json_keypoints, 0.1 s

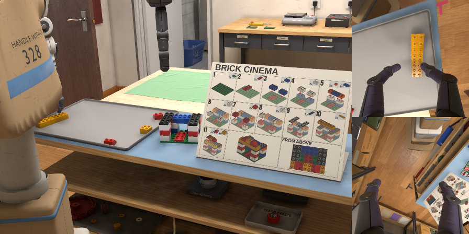R 375 -163 410, 0 0 -100, 0 100 0, 126, tips 0 -74 146, 0 74 147. L -37 581 66, 0 -1 -100, -73 69 0, 43, tips 0 30 146, 0 -29 147. Base. Camera 362 -989 594, 3 93 -36, 100 -6 -5
{"right": {"points": [374.8, -163.1, 529.9, 374.6, -236.3, 410.0, 374.6, -90.2, 409.8], "thumb": [0.0, -74.4, 146.1], "index": [0.0, 73.6, 146.7]}, "left": {"points": [-37.1, 581.4, 186.0, -60.2, 602.4, 65.9, -14.2, 559.1, 66.1], "thumb": [0.0, 30.4, 145.9], "index": [0.0, -29.4, 146.6]}, "base": [0.0, 0.0, 0.000]}

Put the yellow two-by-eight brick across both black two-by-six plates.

{"right": {"points": [375.0, -163.0, 530.0, 374.9, -236.1, 410.0, 374.9, -90.0, 409.9]}, "left": {"points": [-53.6, 588.5, 175.4, -76.2, 611.0, 55.5, -30.8, 566.8, 55.4], "thumb": [0.0, 30.5, 145.6], "index": [0.0, -29.7, 146.6]}}
